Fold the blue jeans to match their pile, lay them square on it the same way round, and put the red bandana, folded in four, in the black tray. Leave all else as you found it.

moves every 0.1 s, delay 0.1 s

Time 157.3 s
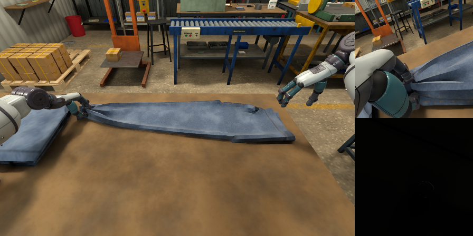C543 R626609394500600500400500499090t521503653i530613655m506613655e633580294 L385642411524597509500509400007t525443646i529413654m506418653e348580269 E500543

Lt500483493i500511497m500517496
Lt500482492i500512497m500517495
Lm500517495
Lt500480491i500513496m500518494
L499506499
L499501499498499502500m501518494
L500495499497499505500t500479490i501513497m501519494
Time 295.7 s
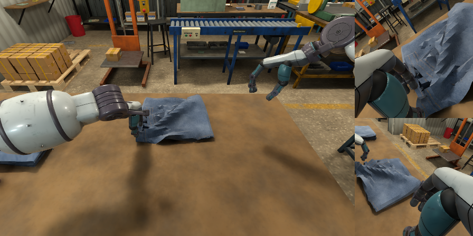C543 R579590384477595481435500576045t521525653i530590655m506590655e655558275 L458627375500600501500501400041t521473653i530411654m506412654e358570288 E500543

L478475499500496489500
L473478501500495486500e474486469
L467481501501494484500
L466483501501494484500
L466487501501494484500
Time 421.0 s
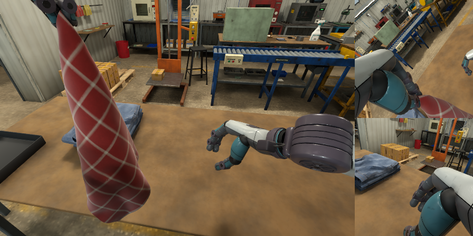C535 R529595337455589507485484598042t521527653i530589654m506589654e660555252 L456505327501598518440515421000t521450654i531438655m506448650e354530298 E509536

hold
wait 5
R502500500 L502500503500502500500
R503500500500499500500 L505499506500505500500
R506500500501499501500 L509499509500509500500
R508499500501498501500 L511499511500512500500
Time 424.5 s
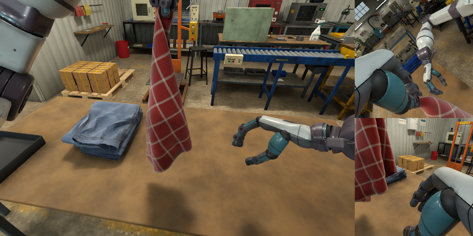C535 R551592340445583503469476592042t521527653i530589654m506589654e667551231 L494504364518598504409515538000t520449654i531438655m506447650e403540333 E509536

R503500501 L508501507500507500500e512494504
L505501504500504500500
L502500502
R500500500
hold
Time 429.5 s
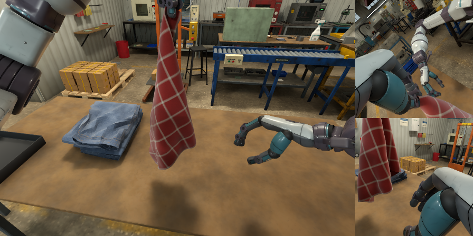C535 R552592340444583503468475591042t521527653i530589654m506589654e667551230 L497505367518598502412515546000t520449654i531438655m506447650e408536335 E509536

hold
hold
hold
R500500501499500501500 L500500500501503500500e498496499
R500499502499500502500 L500500500503506500500e498492499
R501499503498501503500e500498502 L500499500504508500500e497490497
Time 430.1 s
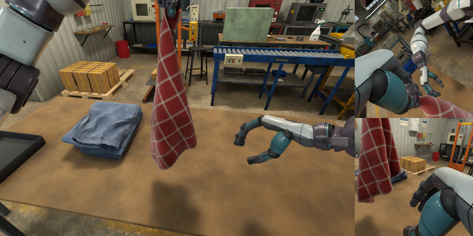C535 R552592340443582502468476592042t521527653i530589654m506589654e667551230 L497505367518598502414515548000t520449654i531438655m506447650e408535335 E509536

R501498504497501504500 L500499499505510500500
R501498505497502505500 L500500499506512501500e501488499
R500499506497502505500 L500501499506513501500e497484497
R500499506497502505500 L500499500506513501500e496480496
R500498505496501506500 L500499499506513500500e498482497
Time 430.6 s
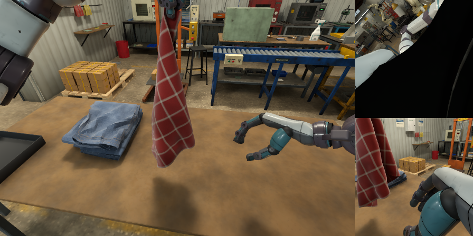C535 R552591343437578500472478593042t521527653i530589654m506589654e667551231 L497505366518598508424509565000t520449653i531438655m506447650e407530334 E509536

R500499505496502506500 L500500499506514500500e497483496
R500499506497502505500 L499500499507513501500e497483496
R499500505497502505500 L499500500507513501500
R499499506497501505500e501502501 L499499500506513501500e502487498
R500500506496502505500 L500500500506514500500e499484496
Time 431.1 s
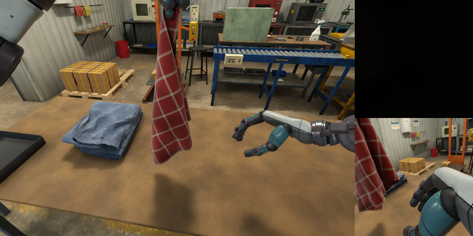C535 R551590345430571497477481595042t521527653i530589654m506589654e667552233 L497505367520597515442499581000t520449653i531438655m506447650e406522333 E509536

R500500506496502505500 L500500499506513501500e498481495
R499500505497502505500 L500500498506513501500e500483496
R499500505497502505500 L500499499507513500500
R499501505497502505500 L499501500506513498500e498490497
R499500506497502504500 L499500500505514497500e495490495
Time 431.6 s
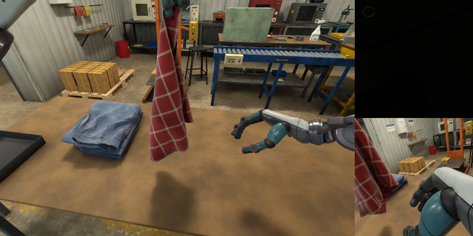C535 R551590348424565495481485597042t521527653i530589654m506589654e666553235 L497504366524595521462490592000t520449653i531438655m506447650e406514331 E509535

R498501506497501503500 L498500500505514497500
R498501505496501503500 L498501500505513497500
R498501505496502503500 L499501500505513497500e498497498
R499501506497502503500 L499500500505513497500e495490495
R498501505497502503500 L499499499505514497500
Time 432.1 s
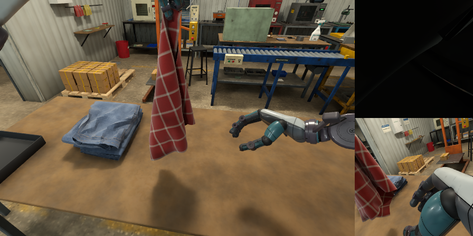C535 R550590351420560493485490598042t521527653i530589654m506589654e665555237 L497505366535591522484483597000t520448653i531438655m506447650e405512330 E509536

R498500505497502504500 L499499499505514497500e500498499
R498500505497502504500 L499502501505513497500e498496498
R498501506497501503500 L499501501505513497500e495492495
R497501506497501503500 L499500500505513497500
R497501506497502503500 L499500500505513496500e496493496
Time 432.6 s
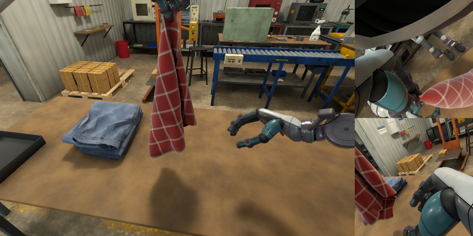C535 R549590354417555492487495599042t521527653i530589654m506589654e665556239 L497505366545587520506475597000t520448653i531438655m506447651e403509328 E509536

R498500505497502503500 L499500500505513497500e496489495
R498500504497502503500 L499500500505512497500
R498500503498501503500 L499500500504509498500
R498501503498501502500 L499500501503507498500
hold
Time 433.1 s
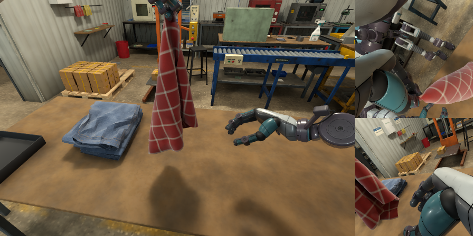C535 R547590356414550492490499600042t521527653i530589654m506589654e664557242 L497505366553583517523466591000t519448653i531438655m506446651e402507327 E509536

hold
hold
hold
hold
hold
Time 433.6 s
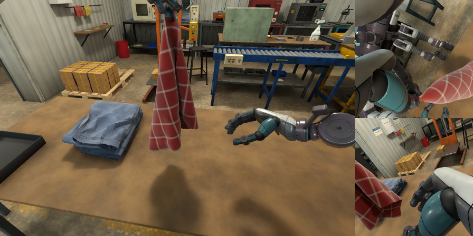C535 R547590356413549492491500600042t521527653i530589654m506589654e664557242 L497505367554582517525465591000t519448653i531438655m506446651e402507327 E509536

hold
hold
hold
hold
hold
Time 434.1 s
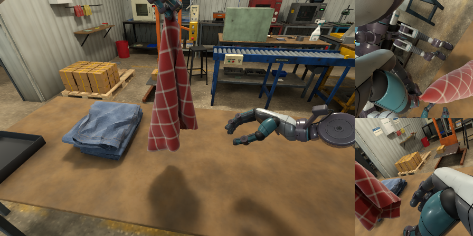C535 R547590356413549492491500600042t521527653i530589654m506589654e664557242 L497505367554582517525465591000t519448653i531438655m506446651e402507327 E509536

hold
hold
hold
hold
hold
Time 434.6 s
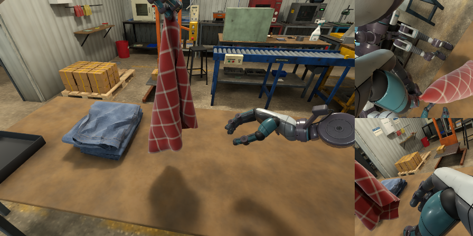C535 R547590356413549492491500600042t521527653i530589654m506589654e664557242 L497505367554582517525465591000t519448653i531438655m506446651e402507327 E509536

hold
hold
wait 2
R505501499 L502506500
R509502498 L503511501e497505500
R515504496500501499500 L505518502e497507501
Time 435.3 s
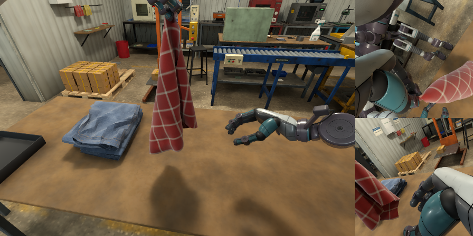C535 R548591356413549492491500600042t521527653i530589654m506589654e664557242 L497506367554582517525465591000t519448653i531438655m506446651e402507327 E509536

R519504495 L507521502e498509502
R522505494500501499500 L509526501e500512504
R523506494500500499500 L511526501e499513503
R524506494500500498500 L512526500e501512504
R523506494500501498500 L512526500e501513504
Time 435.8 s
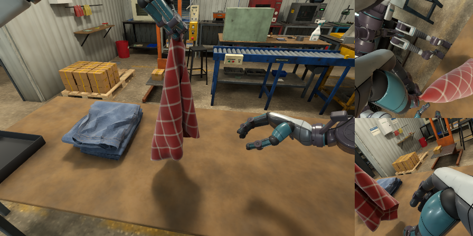C535 R558593353414551493492500600042t521527653i530589654m506589654e666557234 L501518367554582517525465591000t519448653i531438655m506446651e402512328 E509536

R522507494500501498500 L513525499e502512504
R521508493 L513524499e503511504
R521507494500500499500 L514522499e504510504
R521508494500501498500 L515522498e504511504
R520509494 L516523497499500500500e505509504
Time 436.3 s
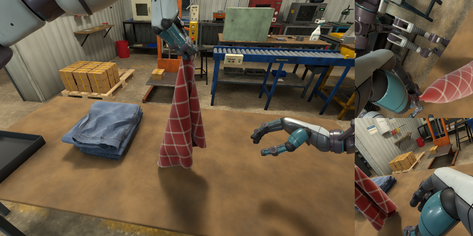C535 R569596350416553494493500600042t521527653i530589654m506589654e668556227 L508530367554583517525465591000t519448653i531438655m506446651e403517330 E509536

R521508495 L516521497499499500500
R520510494500500499500 L517522496498499500500
R519510494500501498500 L520523495498499500500
R519509495 L521522494499499500500
R519510495 L521521494499498500500e509506504
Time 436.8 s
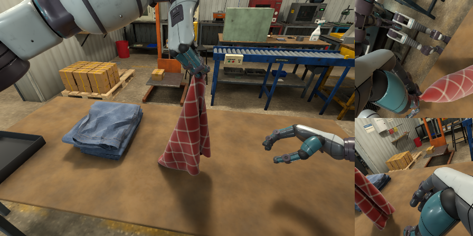C535 R580602347417556496495500600042t521527653i530589654m506589654e669556220 L517542365553583515523468592000t519448653i531438655m506446651e407523333 E509536

R518510494500500499500 L522519493
R518510494500500498500 L523515493499499500500
R518510494500501498500 L523513492498499500500
R518509495500501498500 L523510493
R517508495 L524508493499498500500e517501505
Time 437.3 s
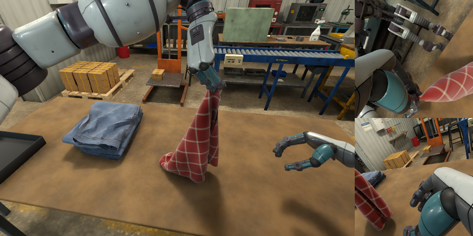C535 R589607345418558497496500600042t521527653i530589654m506589654e669556215 L529551362553584515521470593000t519448653i531438655m506446651e413527336 E509536

R517508495500501499500 L525505493499497500500e516498504
R517508494500501499500 L525503493499497500500e518496504
R516507494500501498500 L525502492499498500500
R516506495500501498500 L526502492499498500500
R516508495 L526504492498497500500
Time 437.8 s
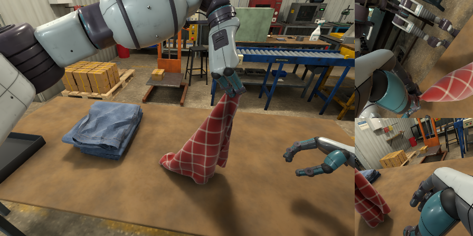C535 R597610342420560498497500600042t521527653i530589654m506589654e670554211 L541552358551584515518472594000t519448653i531438655m506446651e422527338 E509536

R516507495500502499500 L528503493498497500500e520499503
R515507495 L528501492499497500500e519497502
R514506495500501498500 L527501491499498500500e520497502
R513505495500501498500 L525500492499498500500e520499502
R510505496 L520502495499498500500e515499501
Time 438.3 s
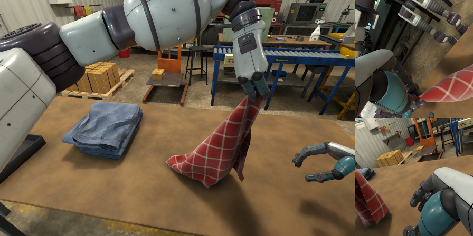C535 R605614340421562500499500600042t521527653i530589654m506589654e670553207 L555554354550585515513475596000t520448653i531438655m506446651e433526339 E509536

R507502498 L515499496
R504501499 L508499498500499499500
hold
hold
hold
